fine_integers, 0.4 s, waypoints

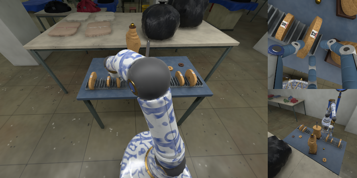R 605 188 148, 59 -6 -80, -8 -100 1, 39, tips 0 -28 147, 24 14 146, -24 14 147. Base. Head -7 49. Camera 18 142 644, 66 -8 -75, -12 -99 0
60517,18787,14807,29477,-1181,9715,3907,0,-2764,14677,2358,1359,14614,-2419,1362,14724,0,0,0,-1208,8492

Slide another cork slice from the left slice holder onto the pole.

61394,18743,11174,29477,-1184,9703,3919,0,-2808,14684,2294,1383,14598,-2409,1338,14733,-3,1,-2,-1190,8496
